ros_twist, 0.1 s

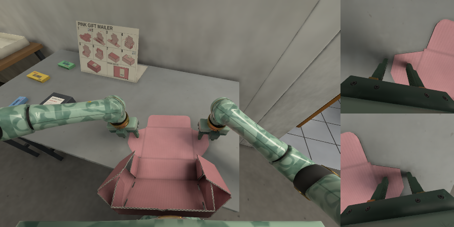R 445 -164 796, 6 6 -100, -3 -100 -7, 50. L 455 182 798, 7 -6 -100, -2 -100 6, 50. Base. Head 0 52. Camera 146 0 1356, 62 0 -79, 0 -100 0

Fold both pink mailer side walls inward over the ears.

right_twist: {linear: {x: 0.003, y: 0.015, z: -0.009}, angular: {x: 0.00, y: 0.00, z: 0.00}}
right_gripper: {position: 0.050}
left_twist: {linear: {x: 0.004, y: -0.014, z: -0.011}, angular: {x: 0.00, y: 0.00, z: 0.00}}
left_gripper: {position: 0.050}
cmd_vel: {linear: {x: 0.000, y: 0.000}, angular: {z: 0.00}}
head: {pan: 0.00, tilt: 0.00}
